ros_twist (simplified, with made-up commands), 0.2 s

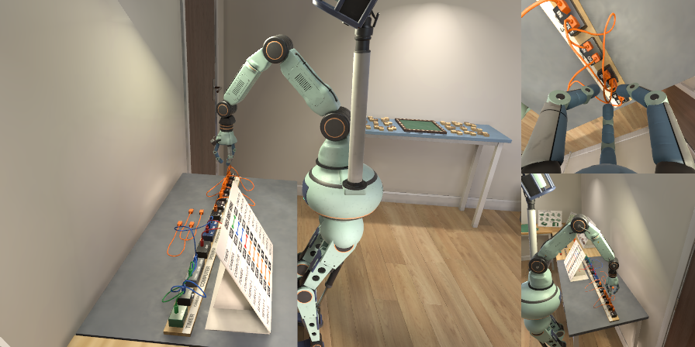R 460 -127 153, 1 0 -100, 49 -87 0, 29, tips 0 -23 147, 19 11 146, -20 11 146. Base. Camera 184 1525 843, 6 -91 -41, -100 -9 4

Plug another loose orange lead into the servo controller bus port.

twist: {linear: {x: -0.001, y: 0.000, z: 0.007}, angular: {x: 0.00, y: 0.00, z: 0.00}}
gripper: {position: 0.029}
thumb: {thumb_x: 0.000, thumb_y: 0.000, thumb_z: 0.000}
index: {index_x: 0.000, index_y: 0.000, index_z: 0.000}
middle: {middle_x: 0.000, middle_y: 0.000, middle_z: 0.000}
cmd_vel: {linear: {x: 0.000, y: 0.000}, angular: {z: 0.00}}
